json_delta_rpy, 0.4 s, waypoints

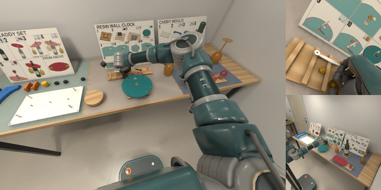R 688 -16 7, 0 -1 -100, 98 -18 0, 7, tips 18 31 107, 18 62 108, 6 44 65, -10 41 57, -22 41 52. Base. Head -14 53. Camera 126 -20 493, 59 -14 -80, -24 -97 0

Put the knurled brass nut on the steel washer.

{"arm": {"position": {"x": -40.6, "y": -20.8, "z": 44.2}, "rotation": {"roll": 0.1, "pitch": 0.0, "yaw": 8.6}, "grip": 0.00, "thumb": {"thumb_x": 0.0, "thumb_y": 5.3, "thumb_z": -2.9}, "index": {"index_x": 1.1, "index_y": -8.1, "index_z": -3.8}, "middle": {"middle_x": 0.0, "middle_y": 1.0, "middle_z": -2.0}, "ring": {"ring_x": -0.1, "ring_y": 0.1, "ring_z": -0.3}, "little": {"little_x": 0.2, "little_y": 0.4, "little_z": -1.0}}, "head": {"pan": 0.1, "tilt": -0.1}}
